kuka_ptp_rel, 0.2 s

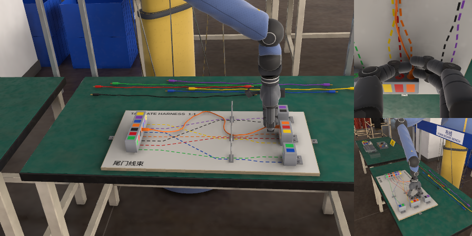R joints 75 35 -108 73 -58 -4 -3, 855 -301 43, 5 4 -100, -66 76 0, 0, tips 0 -14 160, 15 3 160, -15 10 161. Torso joints 940. Base. Camera 1665 -1319 882, -68 51 -52, 63 78 -6

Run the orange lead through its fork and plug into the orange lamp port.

PTP_REL {A1 0.01, A2 0.03, A3 0.00, A4 0.05, A5 0.00, A6 -0.02, A7 0.01}
GRIP(19.6)
SET_thumb({thumb_x 0.0, thumb_y -18.1, thumb_z 7.3})
SET_index({index_x 0.0, index_y 19.6, index_z 4.2})
SET_middle({middle_x 0.0, middle_y 16.7, middle_z 4.2})
